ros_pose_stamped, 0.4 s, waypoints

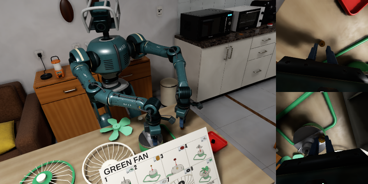R 619 -114 96, 0 0 -100, 87 -49 0, 20. L 585 124 46, 0 0 -100, 42 -91 0, 29. Base. Camera 1110 -497 759, -72 46 -52, 58 81 -9
right_pose: {position: {x: 0.6195, y: -0.1142, z: 0.0958}, orientation: {x: 0.864, y: 0.503, z: 0.002, w: 0.001}}
right_gripper: {position: 0.0203}
left_pose: {position: {x: 0.5847, y: 0.1244, z: 0.0459}, orientation: {x: -0.976, y: -0.217, z: 0.001, w: 0.002}}
left_gripper: {position: 0.0285}
base: {forward: 0.0000, left: 0.0000, turn_left: 0.000}

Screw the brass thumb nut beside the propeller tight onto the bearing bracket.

right_pose: {position: {x: 0.6194, y: -0.1142, z: 0.0937}, orientation: {x: 0.997, y: 0.075, z: 0.002, w: -0.002}}
right_gripper: {position: 0.0000}
left_pose: {position: {x: 0.5847, y: 0.1243, z: 0.0459}, orientation: {x: -0.976, y: -0.217, z: 0.002, w: 0.002}}
base: {forward: -0.0001, left: 0.0001, turn_left: 0.000}
